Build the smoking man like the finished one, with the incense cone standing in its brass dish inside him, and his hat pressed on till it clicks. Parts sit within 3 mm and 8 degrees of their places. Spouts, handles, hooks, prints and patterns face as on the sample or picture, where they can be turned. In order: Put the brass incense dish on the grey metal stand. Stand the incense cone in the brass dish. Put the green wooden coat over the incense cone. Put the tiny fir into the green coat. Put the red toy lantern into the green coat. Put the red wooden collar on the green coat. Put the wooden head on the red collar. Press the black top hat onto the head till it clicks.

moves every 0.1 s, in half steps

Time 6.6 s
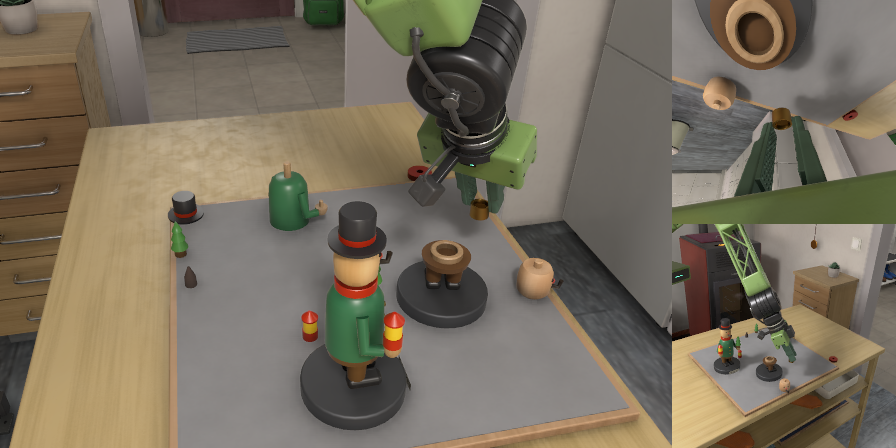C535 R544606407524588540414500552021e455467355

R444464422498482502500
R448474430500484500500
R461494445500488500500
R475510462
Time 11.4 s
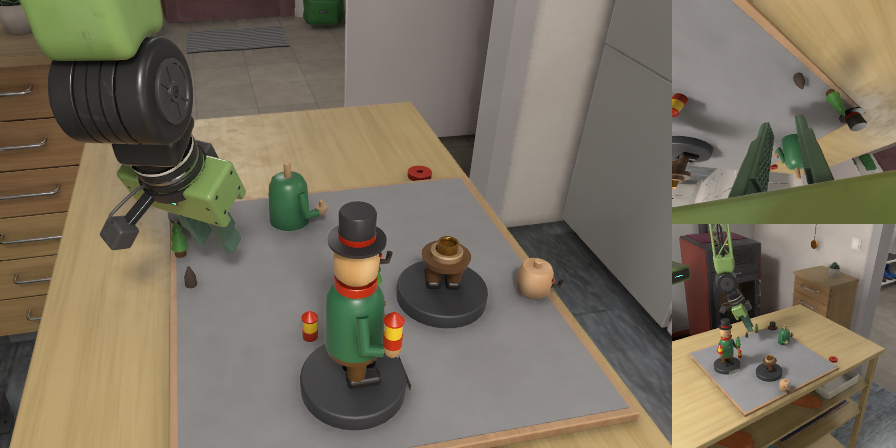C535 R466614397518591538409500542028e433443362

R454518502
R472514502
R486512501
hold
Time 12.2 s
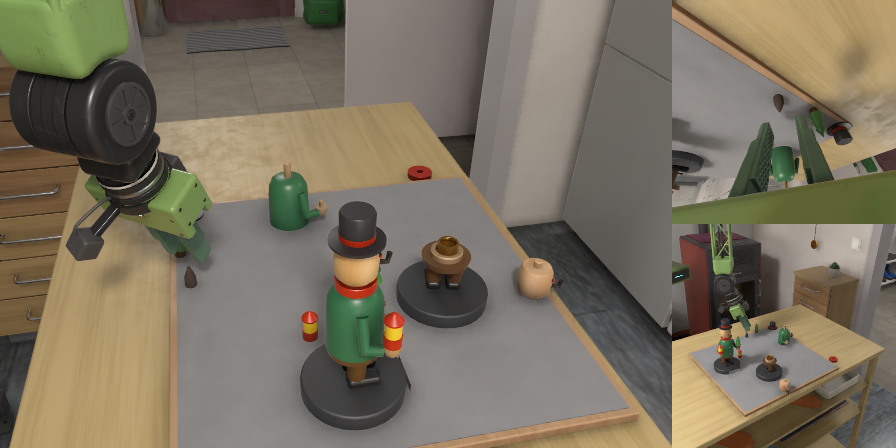C535 R459617397518591537410501543028e433445366

R502526500
R502532500
R502530498
R500522498
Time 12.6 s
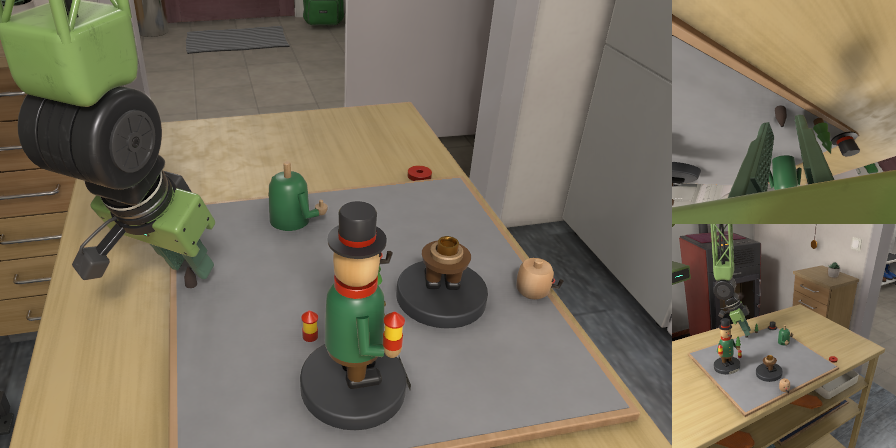C535 R459623397518591537410500543028e437450367

R500518500
R500512500
R500508500
R500504500
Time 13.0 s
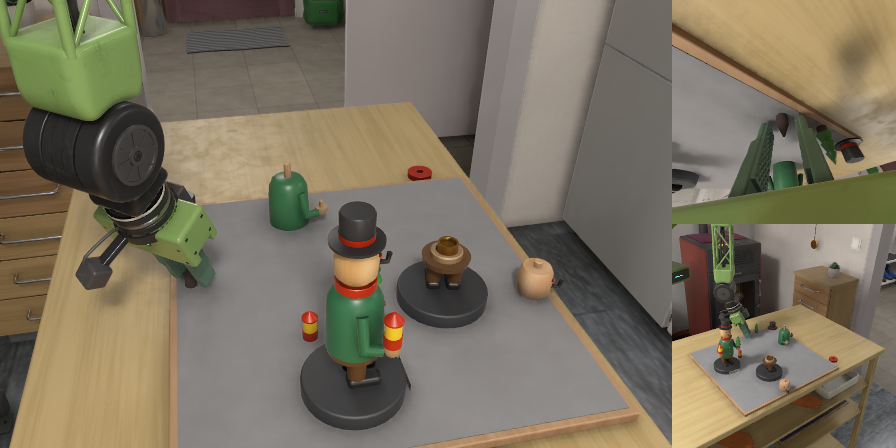C535 R459626397518591537410500543028e439453368

hold
R500500500500500500482
hold
hold
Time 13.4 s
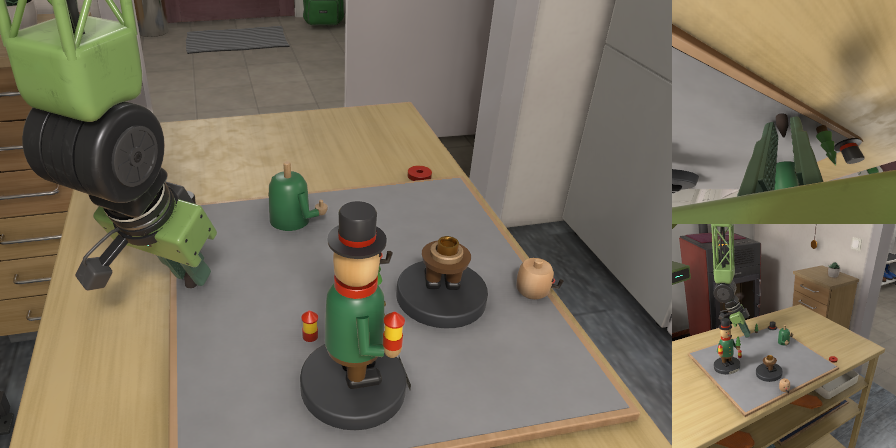C535 R459626397518591537410500543013e439453368

hold
hold
hold
R502484500
R508468499
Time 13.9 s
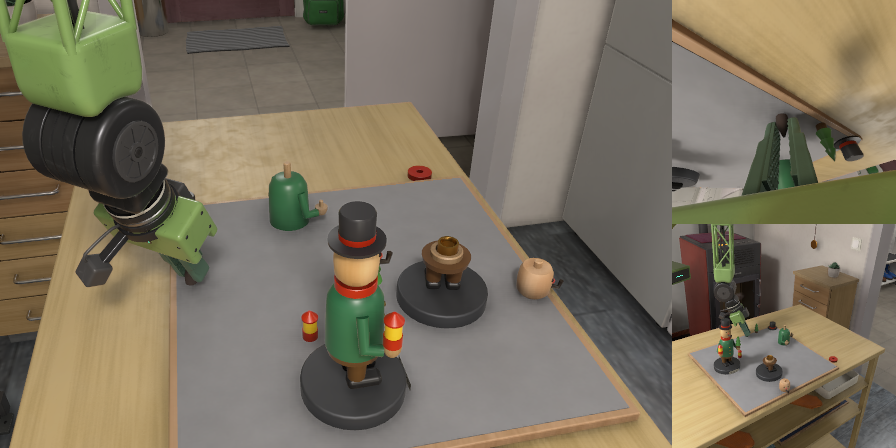C535 R460624397518591537410500543013e438452368

R524456498
R542456497
R566456497
R580458496
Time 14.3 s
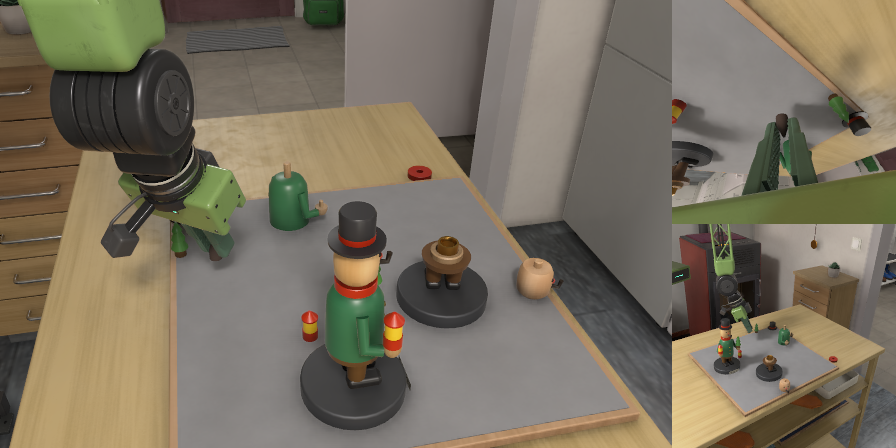C535 R470614396518591537410500543013e435445362

R590468495
R588472495
R588478495
R586480495
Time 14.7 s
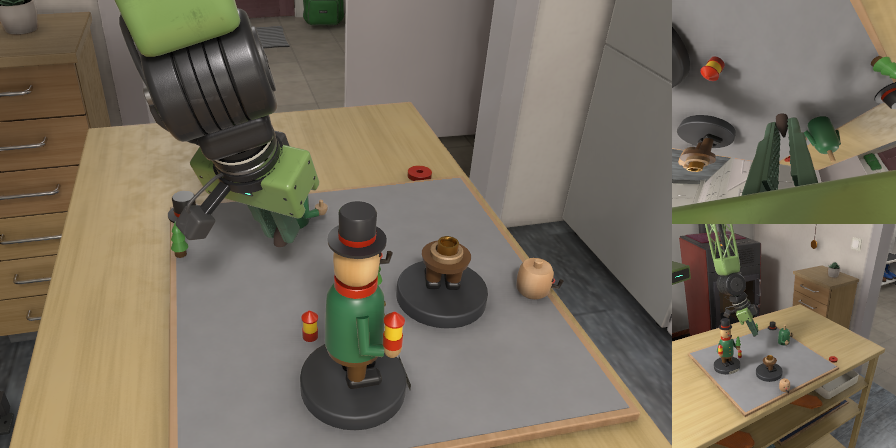C535 R489609395518591537410500543013e437444355

R588482495
R592480495500498500500
R596482494
R600482494
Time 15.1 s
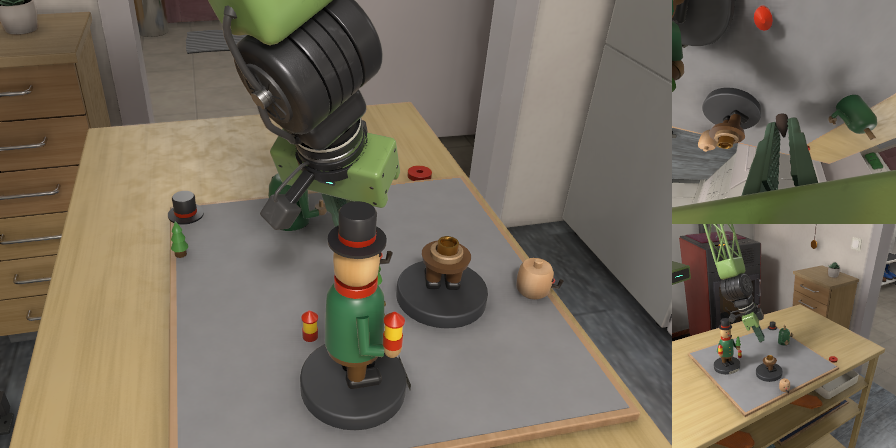C535 R509605393517591537409500542013e442447350

R602482494
R598482494
R588484493
R568494496
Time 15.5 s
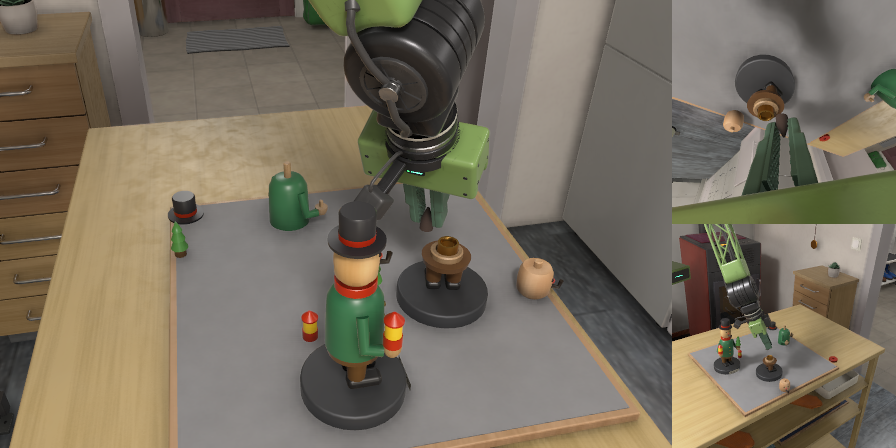C535 R528602392517591537409500542013e448453346

R550502498
R526508498
R510512499
hold
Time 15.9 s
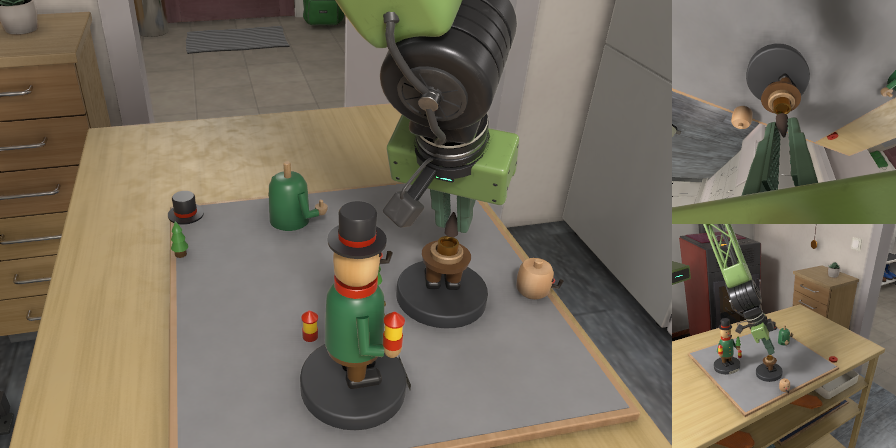C535 R533603392517591537409500542013e452457345

hold
hold
hold
hold
R498506500500502500500
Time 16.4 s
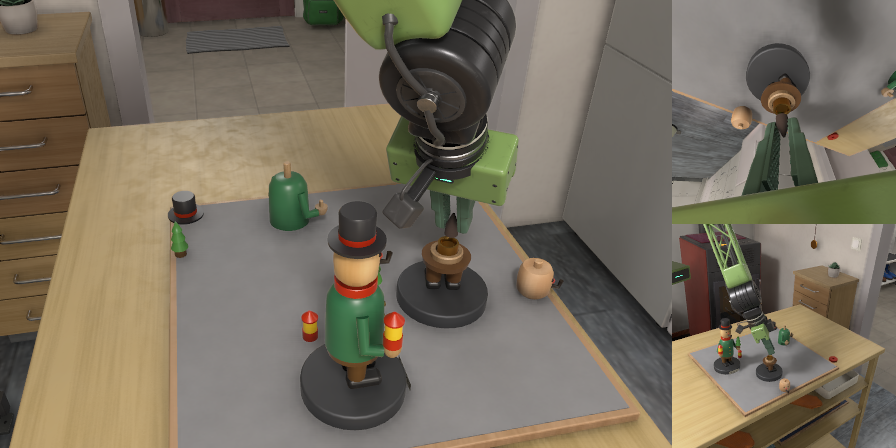C535 R533603392518591537409500542013e452457345

R498514500498504502500
R498516500
R500512500
R500510500
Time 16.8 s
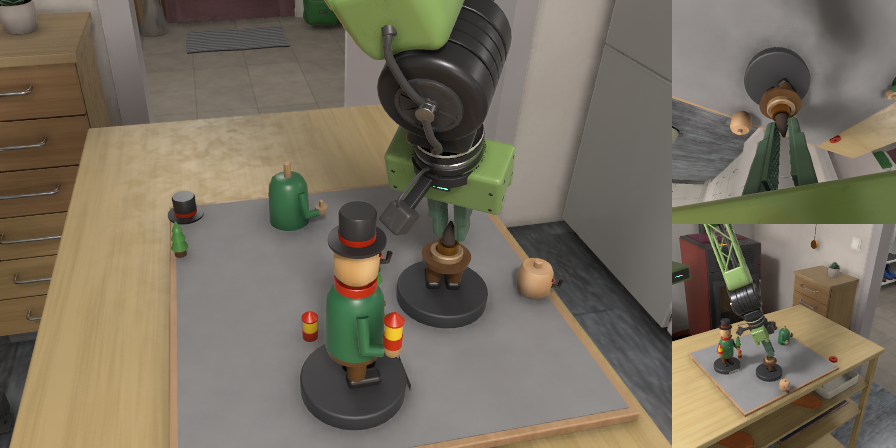C535 R533606392517592536410500544013e453459346

R500510500
hold
hold
hold
hold
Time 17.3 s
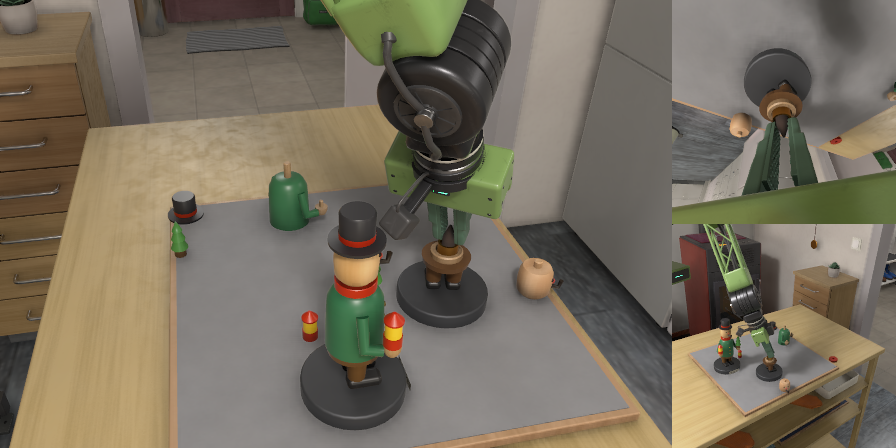C535 R533607392517592536410500544013e453459346

R500500500500500500507
hold
hold
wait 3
R498486500
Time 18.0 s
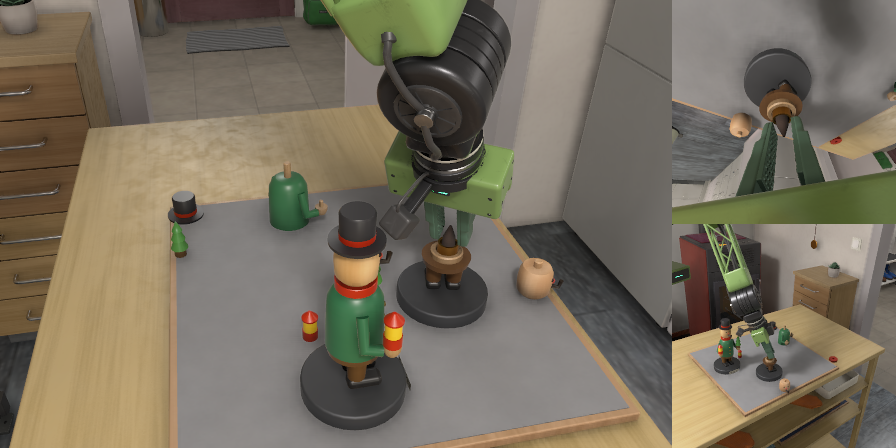C535 R533607392517592536410500544020e453459346

R496470502
R491458509
R483456515
R470460525
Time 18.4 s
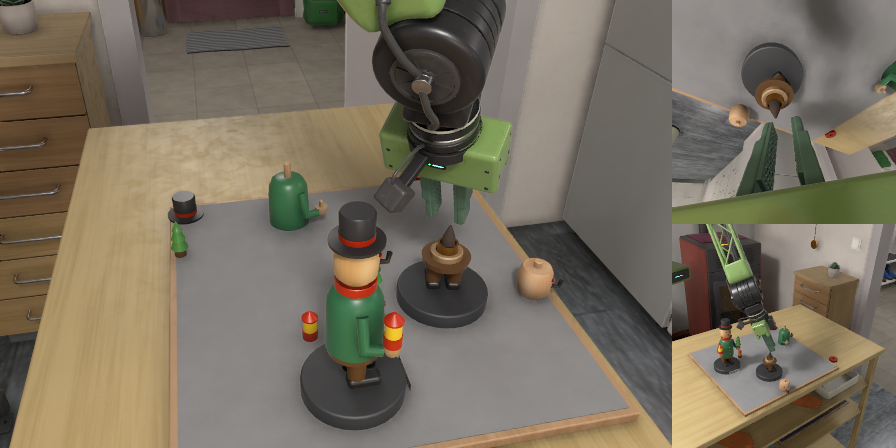C535 R531600394517592536410500544020e449454346

R459468533
R449478544502500498500
R442488549502500500503
R432496554502500500500
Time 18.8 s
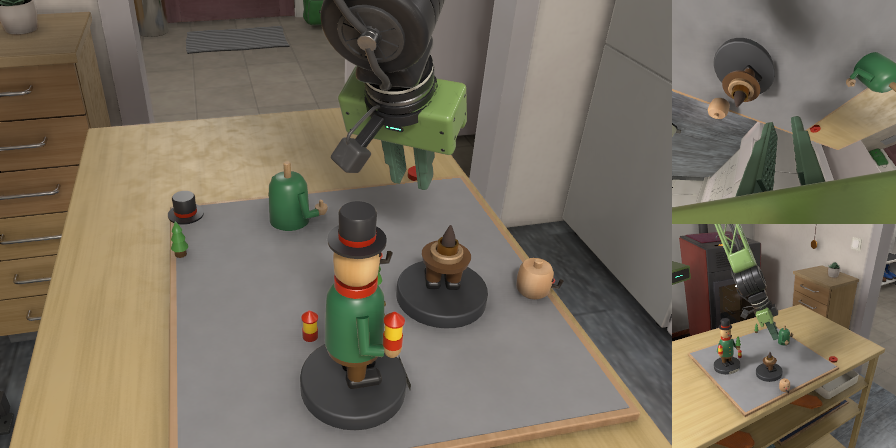C535 R522595401518591537410500544020e442447352

R427504560
R423510562502498500500
R425512562
R425514562502500498500
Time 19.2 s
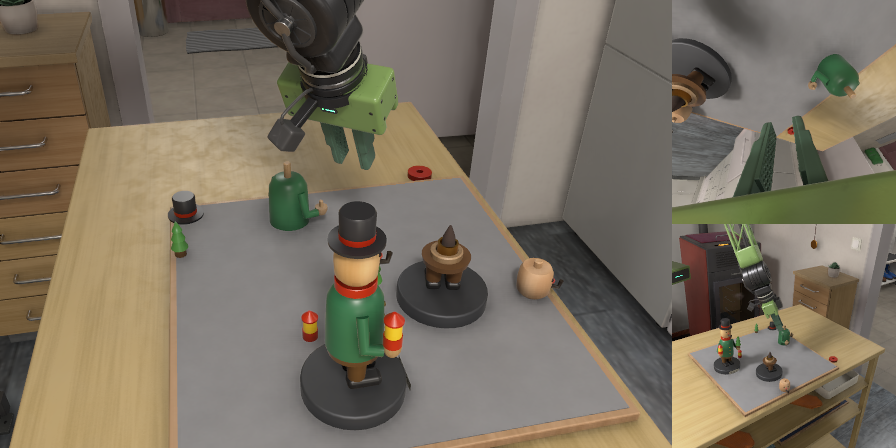C535 R505596415518591538410500543023e435444361

R425514562
R430512556
R442512547502498500500
R455514538
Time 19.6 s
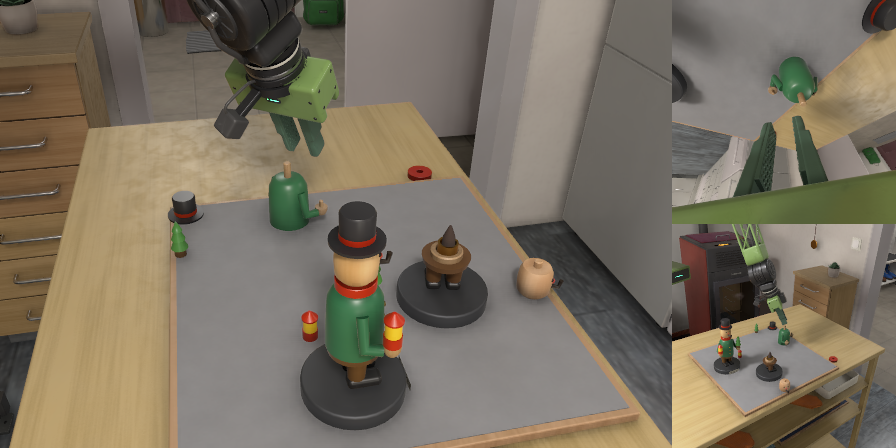C535 R491599427519590539410501543023e428443371

R468514525
R483512515
R491510507
hold
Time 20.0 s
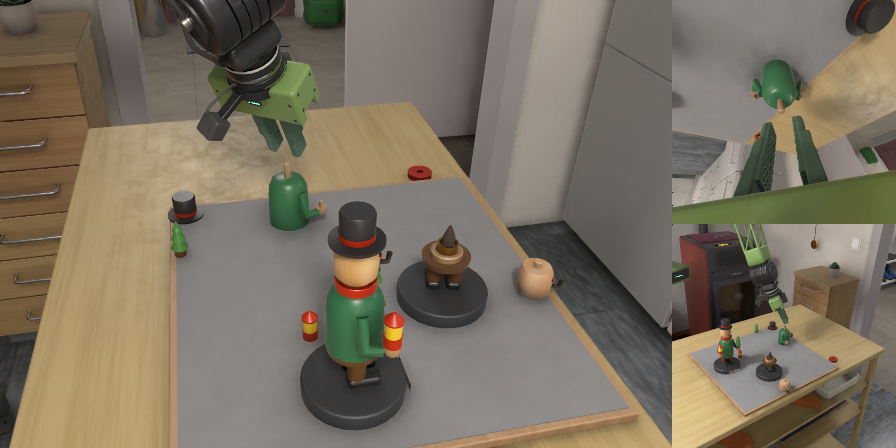C535 R486601431519590539410500543023e427444375

hold
hold
R500512502
R500524502500500502500
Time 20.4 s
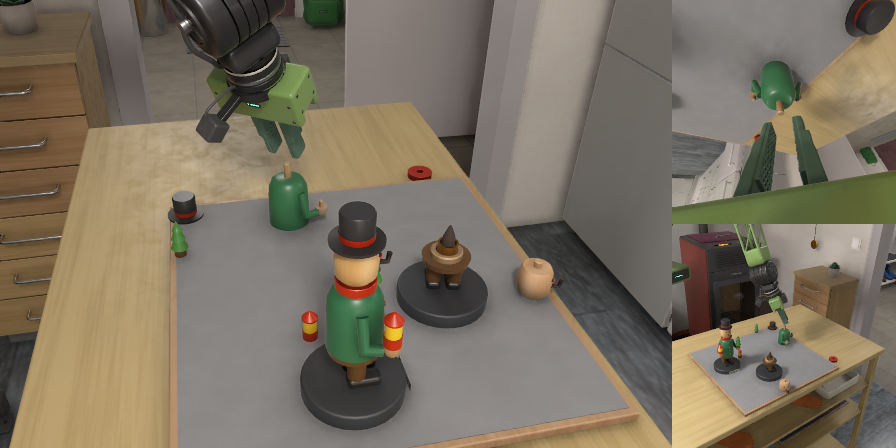C535 R486602431519590540410500543023e427445375

R502528500
R502526498
R500520500
R500518502
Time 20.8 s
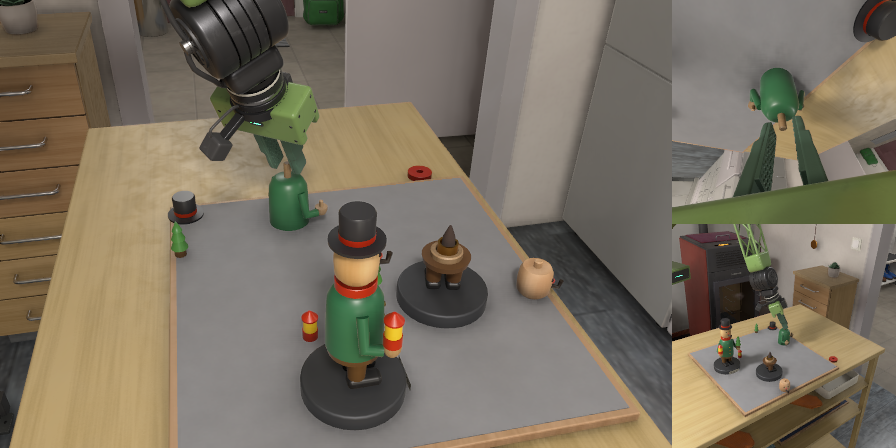C535 R486608431518590539410499543023e430449377

R500510500
R500506500
R500504500
hold
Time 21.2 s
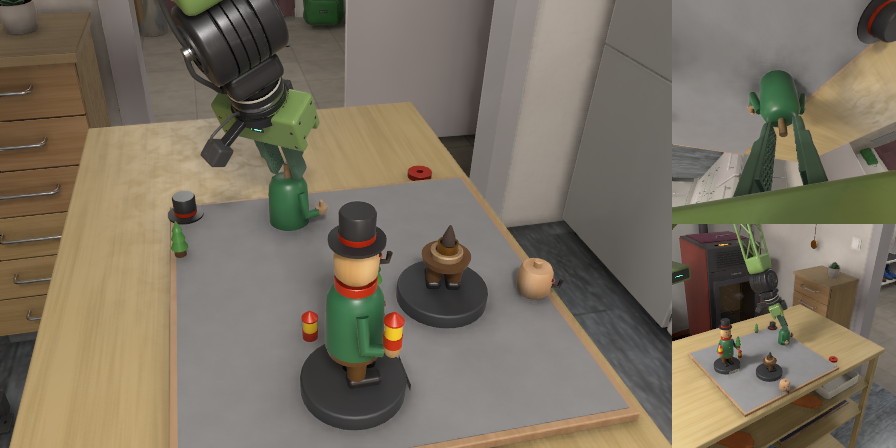C535 R486610431518590540410499543023e431450377

hold
R500500500500500500477
hold
hold
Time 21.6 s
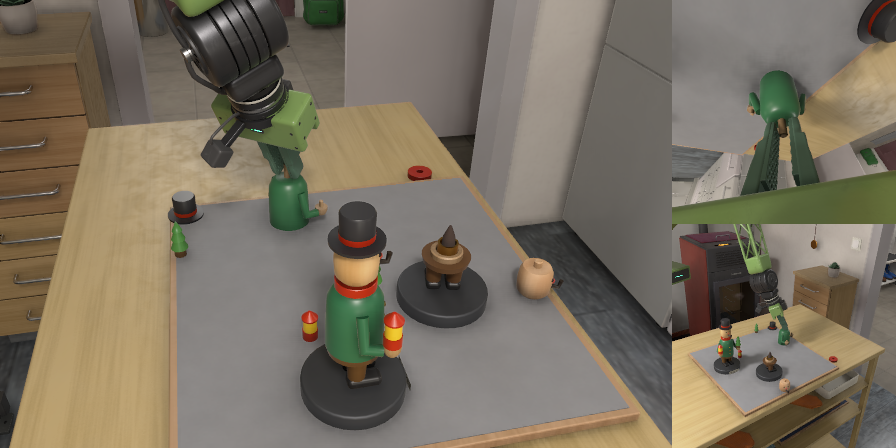C535 R486610431518590540410499543009e431450377

hold
hold
hold
hold
hold
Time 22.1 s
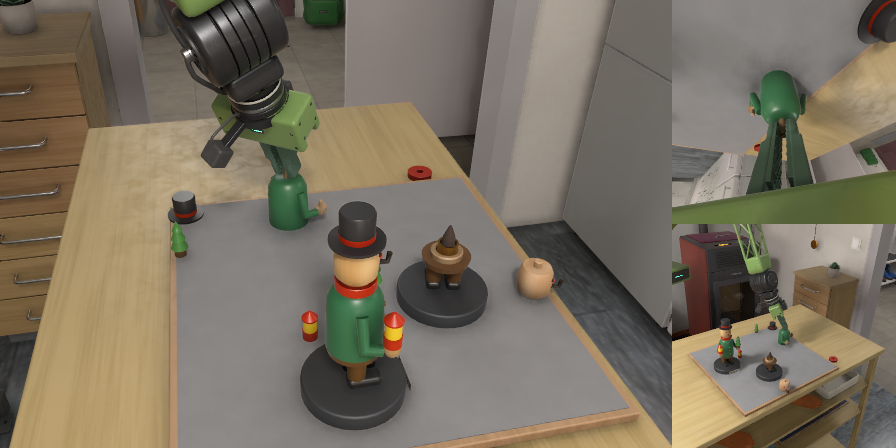C535 R486610431518590540410499543008e431450377

R500484498500498500500
R502466498500496500500
R509448491500492500500
R519442484500488500500
